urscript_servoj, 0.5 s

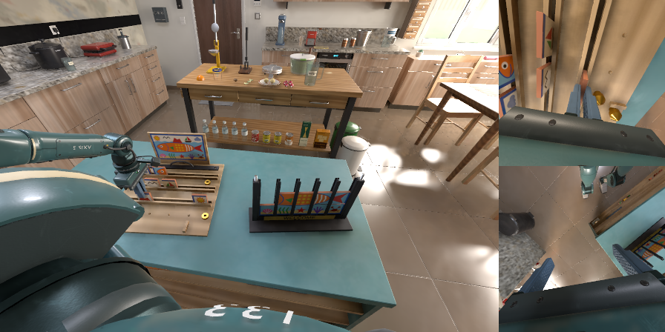R joints 135 60 -99 120 -55 104 -117, 320 -240 418, 0 0 -100, 0 100 0, 110. L joints 75 96 -107 82 -84 59 -75, 276 632 57, 0 1 -100, -86 -51 -1, 7. Torso joints 496. Base. Head 34 40. Camera 99 48 583, 63 43 -64, 56 -83 0
servoj([2.3573, 1.0486, -1.7308, 2.0962, -0.9635, 1.8234, -2.0472]) # right
rq_move(0) # right
servoj([1.3094, 1.6807, -1.8673, 1.4369, -1.4660, 1.0213, -1.3059]) # left
rq_move(239) # left
set_torso([0.496])
set_base([0.000, 0.000, 0.0000])
set_head([0.5991, 0.6999])

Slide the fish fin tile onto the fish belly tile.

servoj([2.3574, 1.0497, -1.7308, 2.0968, -0.9637, 1.8236, -2.0475]) # right
servoj([1.3382, 1.7397, -1.7747, 1.4951, -1.5037, 1.1379, -1.2921]) # left
rq_move(255) # left
set_base([0.000, 0.000, -0.0001])
set_head([0.5976, 0.7001])
